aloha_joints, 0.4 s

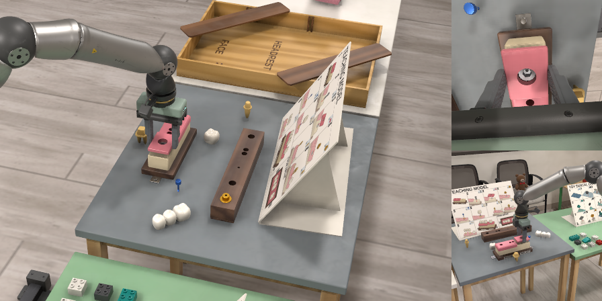R joints 76 40 15 82 -11 60 -39, 276 -546 860, 0 0 -100, 34 94 0, 53. Torso joints 414. Base. Camera -1187 -549 1979, 78 -8 -62, -8 -100 3
[1.328, 0.691, 0.256, 1.434, -0.189, 1.043, -0.686, 0.48, 0.414, 0.000, 0.000, 0.000]

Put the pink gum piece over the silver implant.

[1.326, 0.701, 0.252, 1.447, -0.191, 1.019, -0.683, 0.39, 0.414, 0.000, 0.000, 0.000]
